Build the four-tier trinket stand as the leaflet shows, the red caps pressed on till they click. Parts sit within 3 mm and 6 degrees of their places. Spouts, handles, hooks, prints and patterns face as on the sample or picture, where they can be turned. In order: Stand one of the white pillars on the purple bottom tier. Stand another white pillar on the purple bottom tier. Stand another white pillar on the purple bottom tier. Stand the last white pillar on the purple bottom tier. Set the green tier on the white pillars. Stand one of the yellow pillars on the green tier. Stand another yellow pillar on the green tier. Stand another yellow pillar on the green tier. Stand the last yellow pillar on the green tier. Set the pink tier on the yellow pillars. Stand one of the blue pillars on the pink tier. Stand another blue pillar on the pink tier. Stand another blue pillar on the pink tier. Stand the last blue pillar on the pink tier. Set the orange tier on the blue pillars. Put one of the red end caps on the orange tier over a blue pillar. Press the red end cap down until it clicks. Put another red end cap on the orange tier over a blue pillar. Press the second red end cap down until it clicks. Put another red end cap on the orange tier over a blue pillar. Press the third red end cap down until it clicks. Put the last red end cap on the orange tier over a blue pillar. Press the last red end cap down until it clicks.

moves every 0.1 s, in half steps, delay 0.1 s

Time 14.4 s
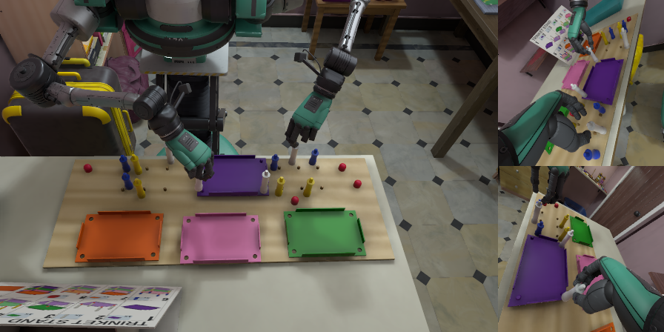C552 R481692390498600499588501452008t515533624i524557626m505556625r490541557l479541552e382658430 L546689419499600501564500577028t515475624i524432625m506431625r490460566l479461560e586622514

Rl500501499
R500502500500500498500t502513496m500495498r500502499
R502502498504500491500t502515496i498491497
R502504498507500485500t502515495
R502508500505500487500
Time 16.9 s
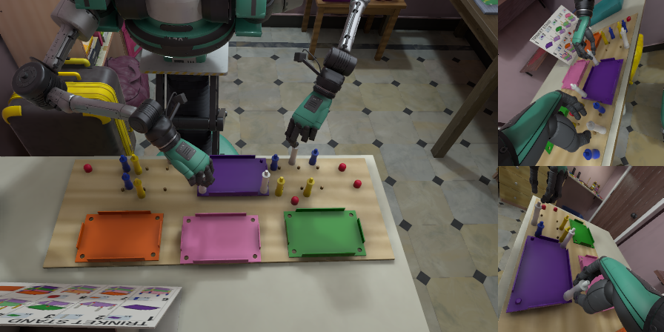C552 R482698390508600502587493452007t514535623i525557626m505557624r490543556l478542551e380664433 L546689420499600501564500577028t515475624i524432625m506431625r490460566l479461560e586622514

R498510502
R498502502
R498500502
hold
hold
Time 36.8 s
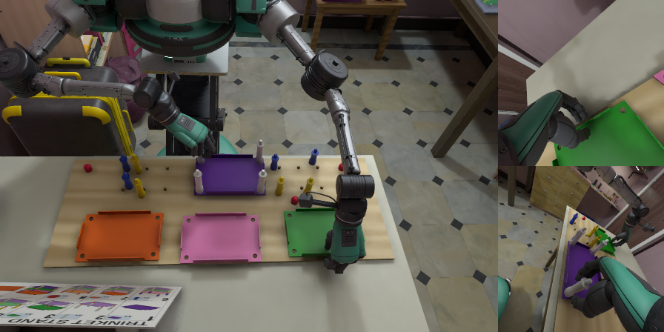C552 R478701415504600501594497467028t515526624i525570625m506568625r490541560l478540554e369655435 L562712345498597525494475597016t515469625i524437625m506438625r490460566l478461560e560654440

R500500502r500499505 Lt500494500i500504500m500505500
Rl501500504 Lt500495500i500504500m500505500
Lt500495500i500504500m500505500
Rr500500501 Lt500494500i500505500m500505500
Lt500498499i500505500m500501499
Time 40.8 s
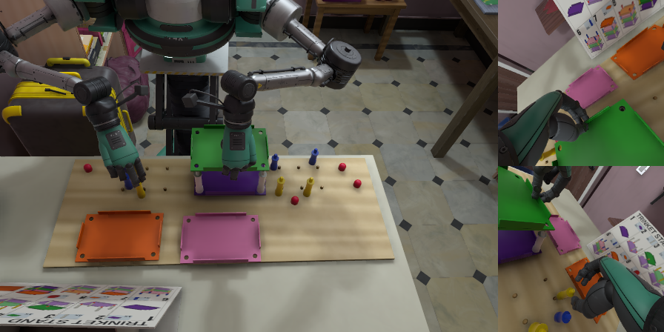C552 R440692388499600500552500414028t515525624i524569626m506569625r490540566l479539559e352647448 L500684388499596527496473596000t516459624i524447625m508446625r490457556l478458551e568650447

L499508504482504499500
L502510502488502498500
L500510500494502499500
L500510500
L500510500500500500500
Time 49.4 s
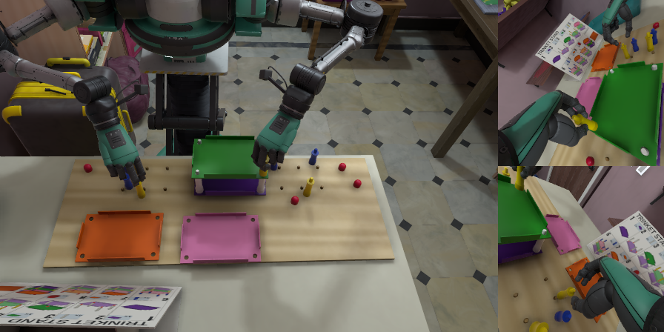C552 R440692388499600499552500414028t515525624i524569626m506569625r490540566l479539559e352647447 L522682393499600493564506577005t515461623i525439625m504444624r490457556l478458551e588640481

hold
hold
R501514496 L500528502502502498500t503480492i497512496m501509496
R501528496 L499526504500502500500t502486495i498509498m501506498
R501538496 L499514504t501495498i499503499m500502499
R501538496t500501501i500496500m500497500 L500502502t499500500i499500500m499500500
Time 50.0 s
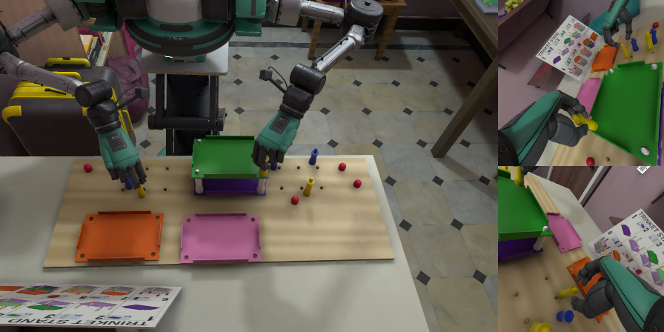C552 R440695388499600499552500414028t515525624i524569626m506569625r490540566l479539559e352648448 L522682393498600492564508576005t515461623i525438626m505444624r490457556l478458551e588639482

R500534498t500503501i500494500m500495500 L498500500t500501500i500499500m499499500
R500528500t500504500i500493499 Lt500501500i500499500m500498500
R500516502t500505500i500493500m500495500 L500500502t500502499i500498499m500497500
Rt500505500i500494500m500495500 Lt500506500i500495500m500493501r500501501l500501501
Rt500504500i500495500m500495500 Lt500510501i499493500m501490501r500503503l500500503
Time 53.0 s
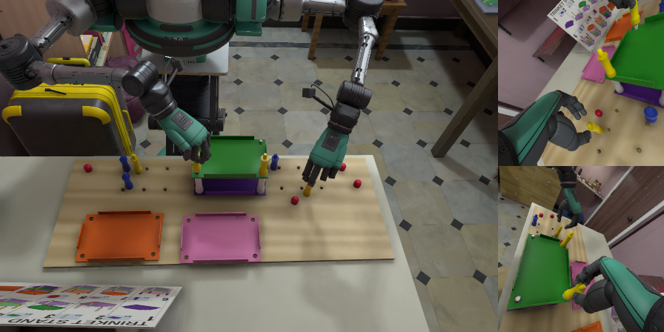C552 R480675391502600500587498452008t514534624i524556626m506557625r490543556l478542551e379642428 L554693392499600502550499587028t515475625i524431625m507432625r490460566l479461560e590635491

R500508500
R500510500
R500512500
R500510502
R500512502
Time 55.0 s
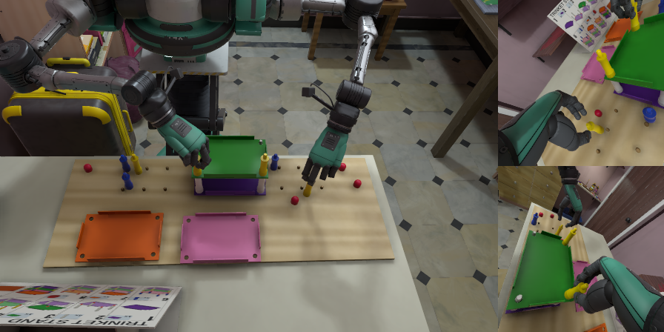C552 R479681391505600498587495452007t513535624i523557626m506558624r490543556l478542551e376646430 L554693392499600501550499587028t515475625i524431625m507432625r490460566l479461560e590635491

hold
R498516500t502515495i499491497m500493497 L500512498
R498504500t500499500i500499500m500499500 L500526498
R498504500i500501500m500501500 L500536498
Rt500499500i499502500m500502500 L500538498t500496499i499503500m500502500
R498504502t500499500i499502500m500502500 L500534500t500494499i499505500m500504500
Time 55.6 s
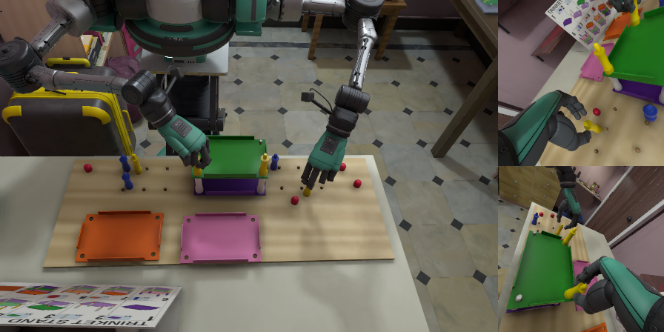C552 R479681391504600499587496451011t513532624i524558627m506558625r490543556l478542551e377646429 L554697392499600502550499587028t515475625i524431625m507432625r490460566l479461560e590635491

Rt500498500i499502500m500502500 L500528500t500494500i500505500m500504500
Rt501492500i500509499m500509500r500498503l500498502 L500516502i500505500m500504500
Rt501493500i500510498m500511500r500497504l501497503 Lt500497500i500505500m500504500
Rt501495500m500507500r500498507l501498505 L500500500t500496500i500505500m500504500
R500496500t501499500i501503499m500501500r500500504 Lt500495500i500505500m500505500
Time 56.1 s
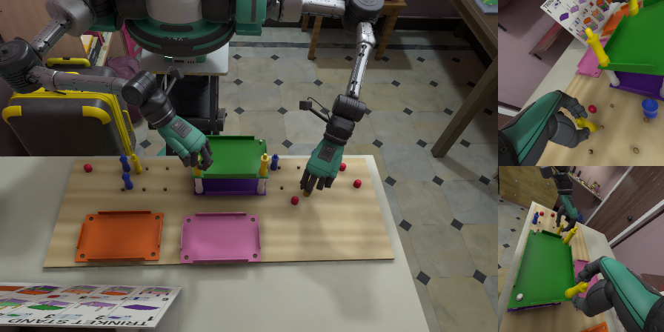C552 R479681391504600500587497451025t514527624i523566626m506568625r490541558l478540553e377646429 L554703392499600501550499587016t515468625i524438626m507437625r490460566l479461560e589636490

R500478500i501499500r500500503l500500502 Lt501500500i500502500m500505500
R500458500r500500502l500500502 L500496500t500498499m499500500
R498444502500506500500r500500502 L500482500t501491497i499504498m500502498l500500499
R493442505500512500500r500500502 L498462502500504500500t501484495i499507497m500504497r500500497l500500497
R473456511500516502500r500500502l500500502 L488438510500512500500t502481494i498509497m500507497
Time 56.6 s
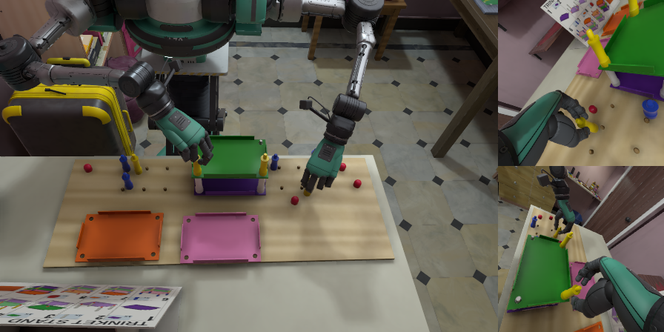C552 R479674391504600500586497450028t515525624i524568625m506569625r490541564l478539557e377642429 L554702392499600502550499587011t515467624i524441626m506440625r490460566l479461559e589636490

R452478518500518502500 L476424520500520500500t502483494i498509497r500500497
R428506527500520502500 L455424534500526500500r500500497l501499498
R415528533502522502500 L436434549500528500500i498510497m499508497l501499498
R408538534502524502500 L426442558500528500500r500500497l501499498
R408540536502526502500 L424448559502528502500r500499497l500500498
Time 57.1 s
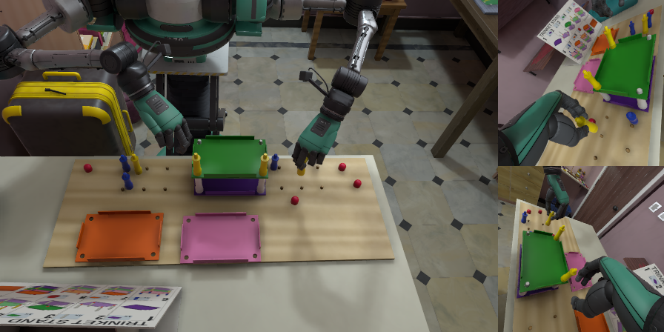C552 R464671396502600499576498435028t515525624i524568625m506569625r490541566l478539559e365640435 L545684399500600501565499576009t515464624i524441626m506440625r490460561l479460555e590632494

R410540536502526502500 L424450559502528502500
R412542535501524504500 L426454558502528500500r500499497l500500498
R419550530501524504500 L434470551500524500500
R434558524502522502500 L446492541500520502500
R461556515502516502500 L467516526502514502500t502484495r500499499l500499499
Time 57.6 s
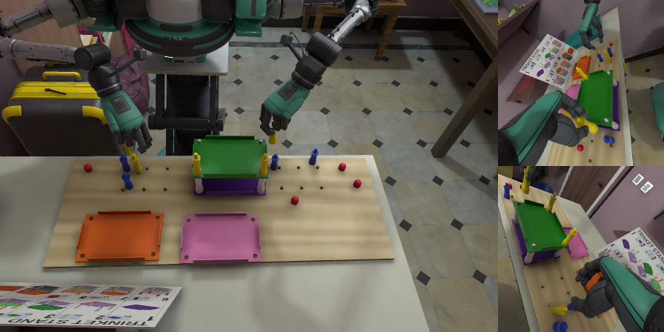C552 R441682405500600499559499419028t515525624i524568625m506569625r490541566l478539559e346643454 L525672414500600501582499557009t515465624i523441626m506441625r490459557l479460552e590630497

R484546507502510502500 L486528512502510500500
R498526502 L498522502
R500508500500502500500
L500500500500500502500
hold
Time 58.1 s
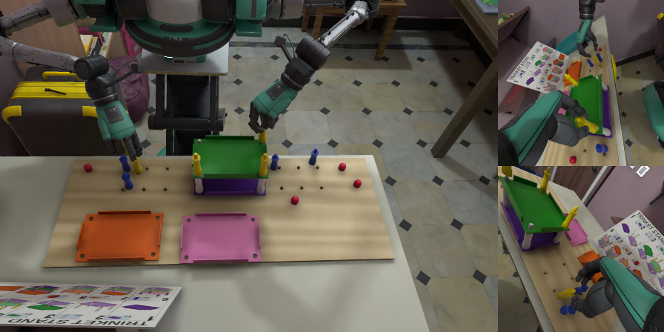C552 R435692408499600500551500414028t515525624i524568625m506569625r490541566l478539559e343645460 L521676418500600501586499551009t515465624i523441626m506441625r490458556l478459552e590630496

hold
Lt502481493i498511496m500508496r500499499
L502502500501500504500t503474489i498515494m500511494e500508500
L502504502502500509500m500512494
L500506502501500508500t503473489i497515494m499513494
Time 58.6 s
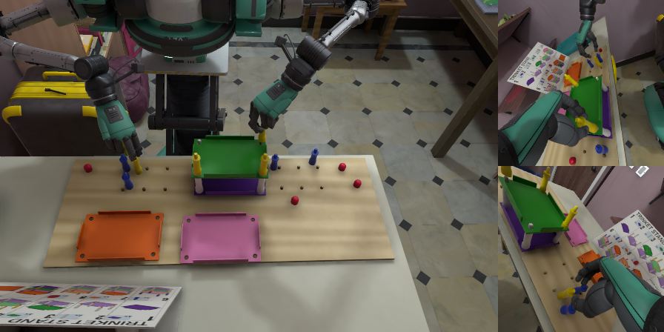C552 R435692408499600500551500414028t515525624i524568625m506569625r490541566l478539559e343645460 L521676418498600502586501551008t514465624i524442626m506441625r490457556l478459551e590630497

L500510500
L500510500
L500510500i497515494l500499499
L500510502
L500512502
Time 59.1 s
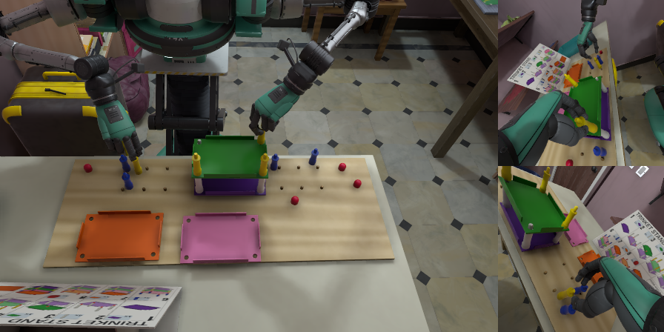C552 R435692408499600499551500414028t515525624i524568625m506569625r490541566l478539559e343645460 L521678418494600502586504551007t514464624i524442625m505441625r490457556l478458551e590631498

L502516500
L502516500
R500500498 L502518500
L500520502
L502522502
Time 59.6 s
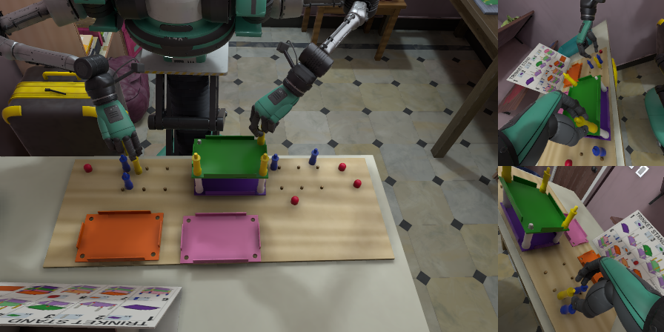C552 R435692408499600499551500414028t515525624i524568625m506569625r490541566l478539559e343645460 L521680418494600501586504551007t514464624i524443625m505441625r490457556l478458551e590630498

L502522500
L502526500t505473488i497514494
L502530500
L502532500
L502534500
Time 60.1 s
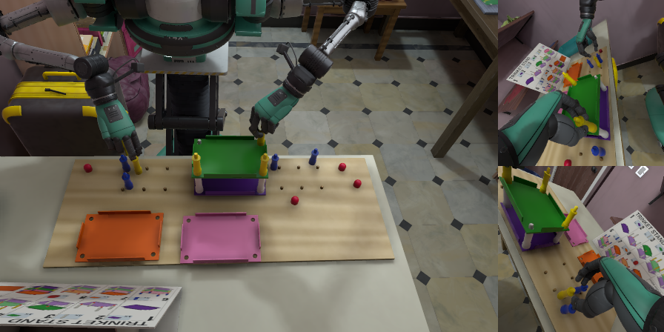C552 R435692408499600499551500414028t515525624i524568625m506569625r490541566l478539559e343645460 L521681418494600501586505551006t514463624i525443625m505441624r490457556l478458551e590630498

L502532500
L502530500
hold
hold
R501512496 Lt504476491i497511496m501511496
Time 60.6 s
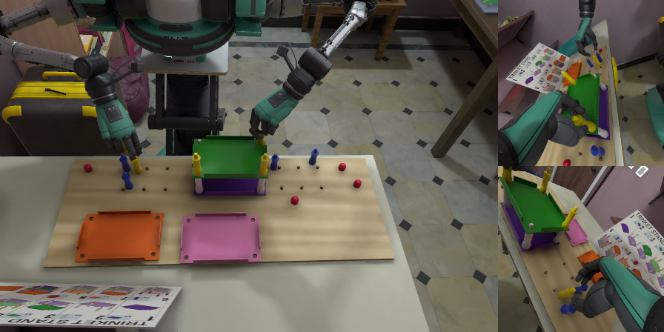C552 R435692408499600499551500414028t515525624i524568625m506569625r490541566l478539559e343645460 L521682418494600500586505551006t514463624i525444625m505441624r490457556l478458551e590630498

R501526496e502502500 L502524500504502501500t503483494i497508497m500508497
R501536496e502504500 L502510500t501494498i499503499m500503499
R501538496t500502500i500499500m500498500 L502496502t500501500i500499500m499500500
R500536498t500504500i500497500m500496500 L500494500m500499500
R500528500 Lt500502500i500499500m500498500
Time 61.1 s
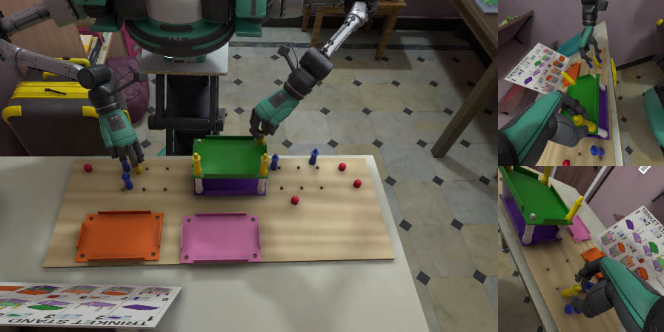C552 R435700407499600500551500414026t515526624i524568625m506568625r490541566l478539559e343647460 L521682418493600502586505550009t514465624i525442625m504440625r490457556l478458551e589630498

R500516502t500504500i500497500m500496500 L500496502t500502500i500498500m500498500
R500506502t500504500i500497500m500496500 Lt500506500i500494500m500494500r500501502l500501501
Ri500497500m500496500 Lt501508500i499490500m501490500l501503503
Rt500503500i500497500m500496500 Li499492500m502492500r500502506l500501504
Rt500504500i500496500m500496500 Li499496500m502498500r500501504l501502504
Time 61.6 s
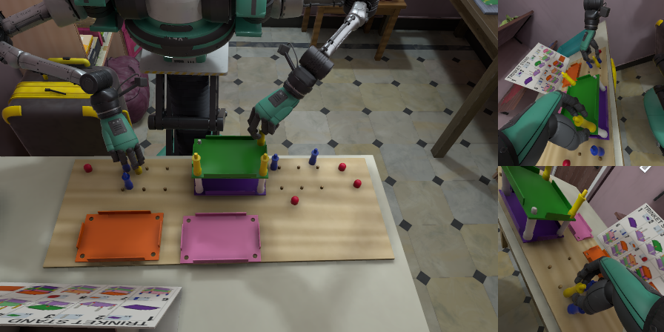C552 R435703407499600499551500414015t515532624i524563625m506561625r490541566l478539559e343648460 L521681418493600502586505550024t514472624i525434625m505432625r490458557l478460552e590630498

R500496500m500496500 L500496500r500503504l501501505
R500480500502498500500t500499500i500496500m500501500 L500478500r500502503l500500503
R502460500500494500500t500503499i499500500m500499499 L500458500500498500500r500501503l500499503
R516436503500484500500t501511497i499497499m500496498r500500498l501501498 L498440498500490498500l500500502
R533422506500474500500t502517495i499495498m500493497r500500497 L495436493503482496500t500499500i499503500m500502500r500499503
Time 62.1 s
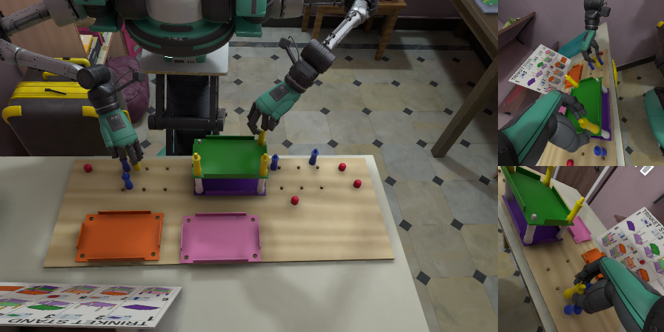C552 R435697408499600500554500416012t515533624i524560625m506559625r490541566l478539559e343647460 L521675418494600502586504552028t515474624i524432625m506432625r490461564l478460558e589630499

R561426511500466500500t501512496i499495498m500495498l501501497 L489446472503478494500t500496500i499505500m500504500
R583438515500462500500i499494498m499494498r500500497 L481466448503474494500m500504500
R595446516502462500500r500500497l500500498 L474496422505472495500t501500500i500501500m499500500
R599450516502464500500l500500498 L470522407505468493500t501495499i500503499m500503499r500500499l500500499
R598450518500464500500t501511497r500500497l500500498e574480430 L467538402505466493500t500501500i501500500m500500501r499500500l501500500
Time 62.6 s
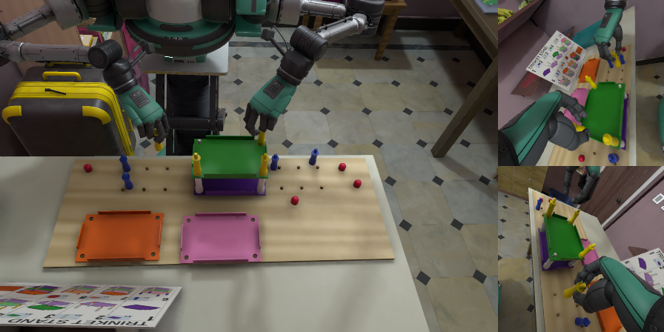C552 R455679411499600500578501438009t515536624i524561625m506558625r490541561l479540555e352643447 L517667405498600505572498570021t515472624i523436625m506435625r490460566l478461559e589636484

R596452520500464500500 L465544404505466493500t500495499i500503499m500503499r500500499
R586470518500468500500t501512496i499493498r500501497l500501498 L465546406505466493500t500491498i499505499m500504499r500500497l500499498e454530406
R570492515500472498500t501513495m500494497l500501498 L467548406505466493500t500501501i500499500m500500501r500500501l500500501e447526413
R543514508500480498500t501514495i498492497m500493497r500501498l500501498 L467548404505466493500t500502501i500499501m500500501r500500501l500500501e442522418
R518528503500488498500l500501498 L467550404507466495500t499506502i501496501m500498501e433522421
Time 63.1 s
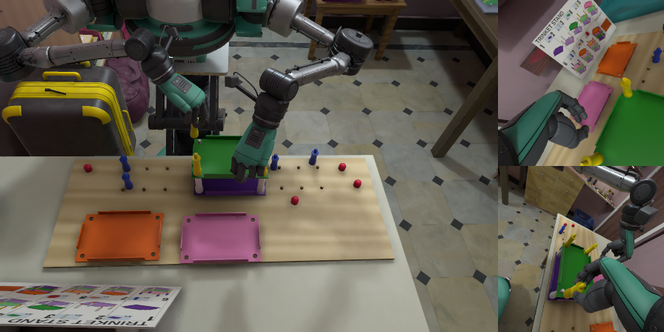C552 R478671415498600500593501464008t515536624i524561625m506558625r490541558l478541552e372639431 L508678380502599512546489588013t515466623i523439624m506438625r490460565l479461559e577646457

R504522501500494498500r499501499 L467550404507466495500
R500506500 L467548404507466495500
L469548405507466495500
R500500502 L470550407507468495500
L473560418507468497500
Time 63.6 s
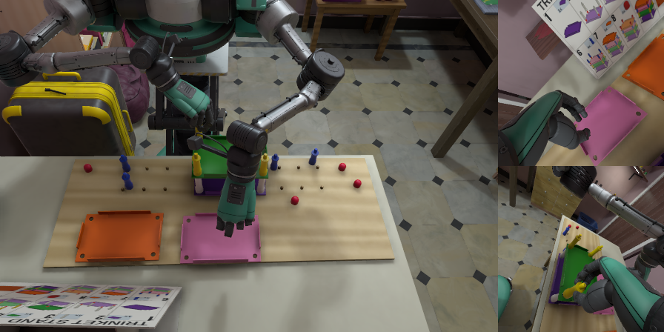C552 R479675416499600500595501467008t515536624i523561625m506558625r490542556l478542551e373642430 L499691354501598521516479597019t515471625i524436625m506436625r490460566l479461559e556651437

L477566429505470497500
L488562455505476497500
L495550481502484498500
L501530496
hold
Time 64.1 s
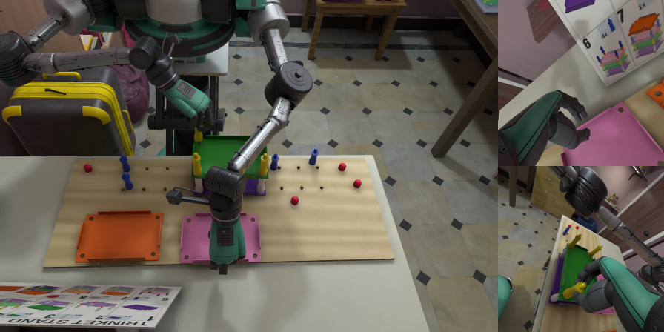C552 R479675416499600500595501467008t515536624i523561625m506558625r490542556l478542551e373642430 L495705341498597526495474596019t515471625i524436625m506436625r490460566l479461559e535653428

L502502500
hold
L500500500
Rt500513495r500501499
R498500500498500498500t501521492i498488496m500490495
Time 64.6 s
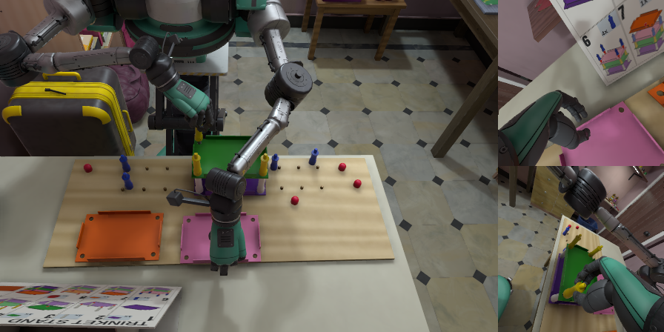C552 R479675416499600500595501467008t515536624i523561625m506558625r490542556l478542551e373642431 L495706341498597525495475597019t515471625i524436625m506436625r490460566l479461559e535653428

R496504501498500491500t501524490i498487495m500489494
R496506501498500489500i498486495m500488494
R496508499
R500510500t502524490
R500510500
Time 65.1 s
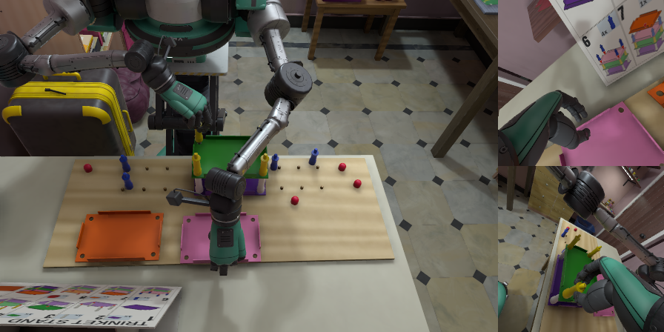C552 R478677416504600499594495467008t514536624i524560625m507558625r490543556l478542551e370644432 L495706341498597525495475597019t515471625i524436625m506436625r490460566l479461559e535653428

R500510500
R500510502
R498514502
R498516500
R498518500
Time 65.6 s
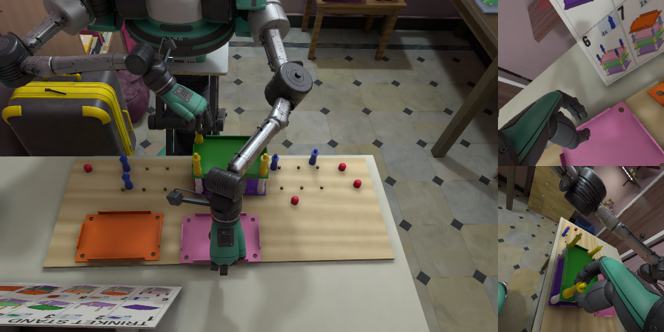C552 R478678415505600498594495467008t514536624i524559625m507558625r490543556l478542551e370645433 L495706341498597525495475597019t515471625i524436625m506436625r490460566l479461559e535653428

R500520502
R498522502
R498526502
R498526502
R498528502t504525489i497488495
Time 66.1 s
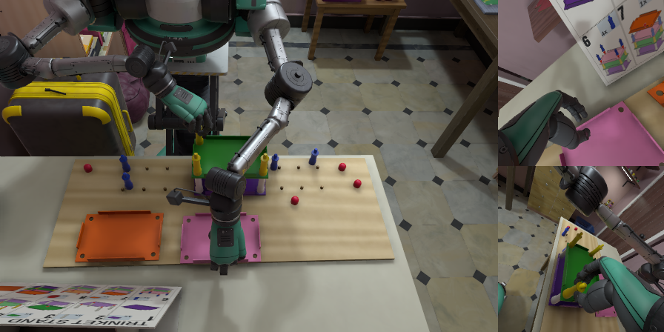C552 R478680416505600498594494467007t514536623i524559625m507558624r490543556l478542551e370646433 L495706341498597525495475597019t515471625i524436625m506436625r490460566l479461559e535653428

R498532500
R498536500
R498534500
R500524502
R499518504i497484494m499498499
